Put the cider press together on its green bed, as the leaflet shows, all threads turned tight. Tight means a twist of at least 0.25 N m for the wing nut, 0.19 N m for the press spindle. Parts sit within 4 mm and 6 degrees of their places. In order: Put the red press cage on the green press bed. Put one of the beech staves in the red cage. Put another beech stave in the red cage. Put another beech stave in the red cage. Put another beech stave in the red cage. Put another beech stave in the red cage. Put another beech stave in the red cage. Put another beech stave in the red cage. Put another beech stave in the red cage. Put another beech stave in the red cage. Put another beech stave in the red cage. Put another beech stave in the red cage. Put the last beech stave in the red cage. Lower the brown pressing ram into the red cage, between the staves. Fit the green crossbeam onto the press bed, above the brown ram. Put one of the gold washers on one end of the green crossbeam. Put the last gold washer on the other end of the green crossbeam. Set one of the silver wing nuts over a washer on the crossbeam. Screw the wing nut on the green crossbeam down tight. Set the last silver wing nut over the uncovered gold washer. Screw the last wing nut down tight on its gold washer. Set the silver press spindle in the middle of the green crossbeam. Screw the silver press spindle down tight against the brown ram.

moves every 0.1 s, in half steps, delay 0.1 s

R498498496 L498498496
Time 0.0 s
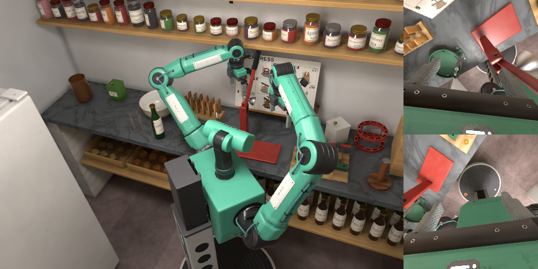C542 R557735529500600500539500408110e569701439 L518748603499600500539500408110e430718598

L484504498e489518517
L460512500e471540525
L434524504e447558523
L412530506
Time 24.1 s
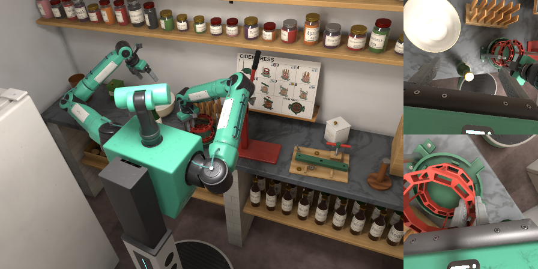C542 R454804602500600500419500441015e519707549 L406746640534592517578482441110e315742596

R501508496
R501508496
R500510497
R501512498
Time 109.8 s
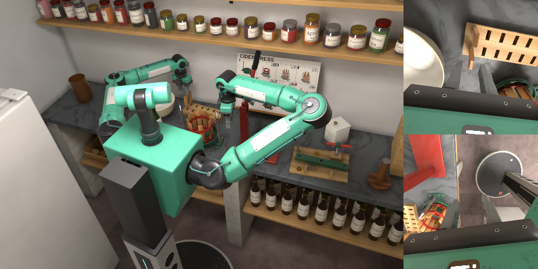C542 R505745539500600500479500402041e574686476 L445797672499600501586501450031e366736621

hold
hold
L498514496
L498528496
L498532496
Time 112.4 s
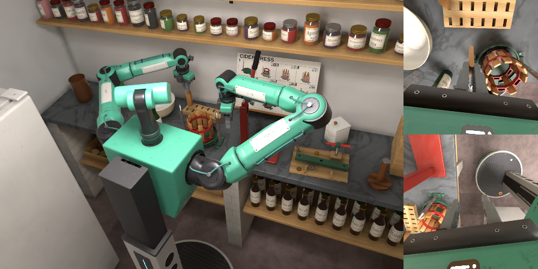C542 R505745539500600500479500402041e574686476 L453769640500600509577506436008e361725619

L556444384496512502500e553462503
L562452383493512502500
L562462386492512501500
L557482400492514501500
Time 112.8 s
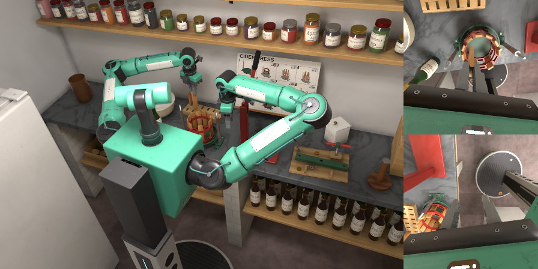C542 R505745539500600500479500402041e574686476 L465759617499600507571505430008e371717619

L547508415494516501500
L537540435494518501500
L528562451496520499500
L515566471e522530504
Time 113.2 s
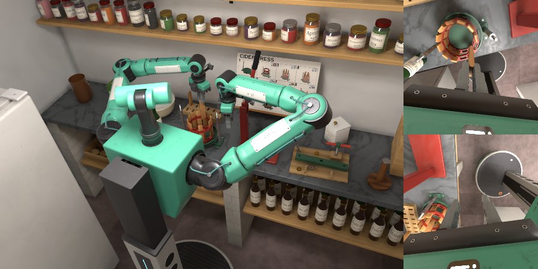C542 R506745539500600500479500402041e574686476 L474763601498600503562503422008e383717620

L504554488500506500500
L497530498
hold
hold
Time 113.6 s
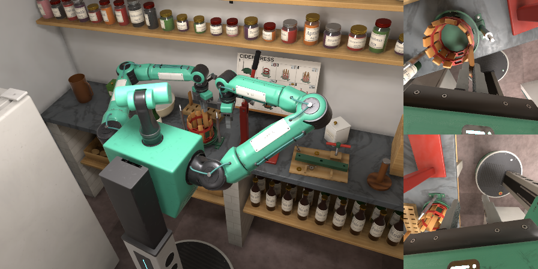C542 R506745539500600500479500402041e574686476 L475773598499600502558503419008e386722621

hold
L497506498501502498500
L497516498501502496500
L496522499501502496500
L497528500
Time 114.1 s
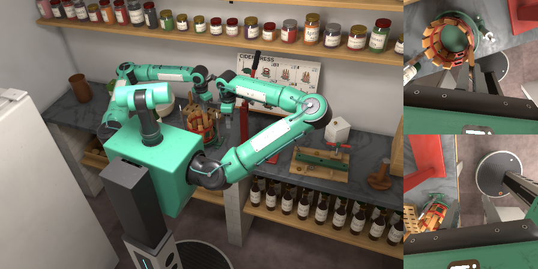C542 R506745539500600500479500402041e574686476 L475774598500600503558502418008e385723621

L498544499
L498558499
L498564499
L497560500e504524501
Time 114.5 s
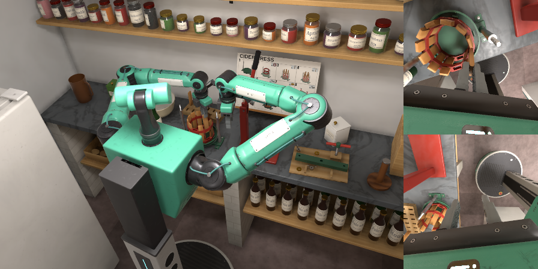C542 R506745539500600500479500402041e574686476 L475783598501600503557502418008e384729621

L497548500e502518501
L497534500
L497530500
L497528500502500501500
